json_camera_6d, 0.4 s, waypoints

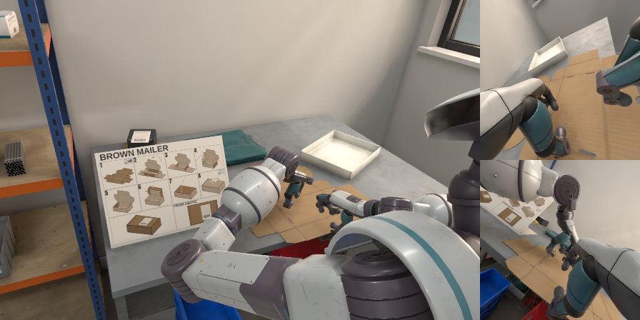R 295 201 1156, -30 60 74, -51 -76 41, 24, tips 24 27 133, 25 89 135, 8 54 93. L 197 155 1269, -6 86 50, -49 41 -77, 24, tips 24 -27 133, 25 -89 135, 8 -55 93. Base. Camera 800, 6 -86 -51
{"right": {"position": [0.295, 0.201, 1.156], "rotation": [-0.805, 0.255, -0.537, -0.511, -0.757, 0.407], "gripper": 0.024, "thumb": [0.024, 0.027, 0.133], "index": [0.025, 0.089, 0.135], "middle": [0.008, 0.054, 0.093]}, "left": {"position": [0.197, 0.155, 1.269], "rotation": [0.871, 0.291, -0.396, -0.488, 0.412, -0.770], "gripper": 0.024, "thumb": [0.024, -0.027, 0.133], "index": [0.025, -0.089, 0.135], "middle": [0.008, -0.055, 0.093]}, "base": [0.000, 0.000, 0.000]}

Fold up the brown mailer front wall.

{"right": {"position": [0.295, 0.201, 1.156], "rotation": [-0.804, 0.255, -0.537, -0.511, -0.757, 0.407], "gripper": 0.024, "thumb": [0.024, 0.027, 0.133], "index": [0.025, 0.089, 0.135], "middle": [0.008, 0.054, 0.093]}, "left": {"position": [0.196, 0.169, 1.277], "rotation": [0.871, 0.291, -0.395, -0.487, 0.414, -0.769], "gripper": 0.024, "thumb": [0.024, -0.027, 0.133], "index": [0.024, -0.090, 0.135], "middle": [0.009, -0.055, 0.093]}, "base": [0.000, 0.000, 0.000]}
